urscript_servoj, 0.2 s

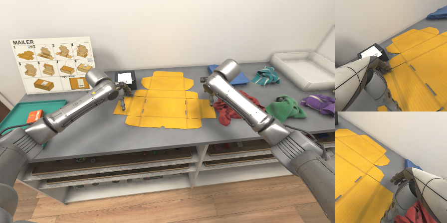R joints 52 25 -42 83 30 -80 45, 773 -109 68, -5 0 -100, 100 9 -5, 100, tips 9 -7 134, 25 109 135, 7 109 135, -12 109 132. L joints 35 49 -34 96 44 -65 49, 718 321 32, -3 -22 -97, -99 -10 5, 104, tips 9 11 133, 25 -112 135, 6 -113 135, -12 -113 131. Torso joints 671. Base. Head 9 46. Camera 136 13 590, 69 10 -72, 15 -99 0
servoj([0.9134, 0.4299, -0.7294, 1.4497, 0.5149, -1.3884, 0.7843]) # right
rq_move(9) # right
set_thumb([0.009, -0.007, 0.134]) # right
set_index([0.025, 0.109, 0.135]) # right
set_middle([0.007, 0.109, 0.135]) # right
set_ring([-0.012, 0.109, 0.132]) # right
servoj([0.6034, 0.8568, -0.5899, 1.6787, 0.7598, -1.1348, 0.8615]) # left
rq_move(0) # left
set_thumb([0.009, 0.011, 0.133]) # left
set_index([0.025, -0.112, 0.135]) # left
set_middle([0.006, -0.113, 0.135]) # left
set_ring([-0.012, -0.113, 0.131]) # left
set_torso([0.671])
set_base([0.000, 0.000, 0.0000])
set_head([0.1485, 0.7999])

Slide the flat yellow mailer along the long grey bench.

servoj([0.9165, 0.3877, -0.7937, 1.3802, 0.4814, -1.3412, 0.8050]) # right
rq_move(0) # right
set_thumb([0.008, -0.010, 0.133]) # right
set_index([0.025, 0.112, 0.134]) # right
set_middle([0.007, 0.112, 0.135]) # right
set_ring([-0.012, 0.113, 0.132]) # right
servoj([0.6099, 0.8525, -0.5921, 1.6659, 0.7614, -1.1307, 0.8557]) # left
set_ring([-0.012, -0.114, 0.131]) # left
set_torso([0.670])
